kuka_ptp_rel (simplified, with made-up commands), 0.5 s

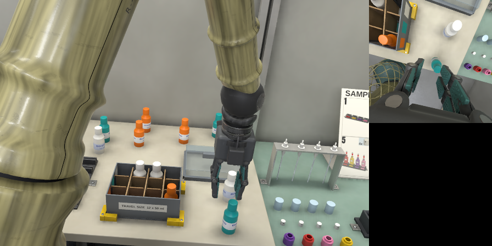R joints 165 22 -54 124 0 -29 -34, 361 -665 137, 1 0 -100, -39 -92 -1, 42. Torso joints 592. Camera -192 -316 639, 81 -34 -47, -35 -93 7

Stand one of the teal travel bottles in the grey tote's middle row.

PTP_REL {A1 -1.34, A2 0.50, A3 -2.28, A4 -0.71, A5 4.18, A6 0.33, A7 -5.81}
